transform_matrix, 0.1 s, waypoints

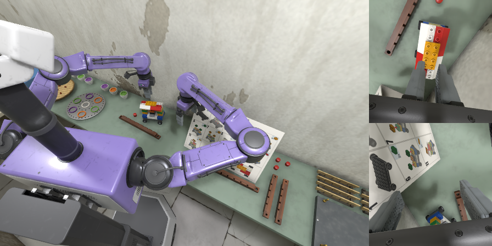R 420 -269 231, 0 0 -100, -87 49 0, 94. L 552 -27 213, 1 0 -100, 100 4 1, 21. Base. Camera -124 -362 896, 60 12 -79, 19 -98 0
right matrix: -0.491 -0.871 0.001 0.420 -0.871 0.491 0.004 -0.269 -0.004 0.001 -1.000 0.231; gripper: 0.094
left matrix: -0.036 0.999 0.006 0.552 0.999 0.036 0.000 -0.027 0.000 0.006 -1.000 0.213; gripper: 0.021
base: 0.000 0.000 0.000

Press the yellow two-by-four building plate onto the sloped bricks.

left matrix: -0.038 0.999 -0.001 0.552 0.999 0.038 0.001 -0.027 0.001 -0.001 -1.000 0.288; gripper: 0.085
base: 0.000 0.000 -0.001
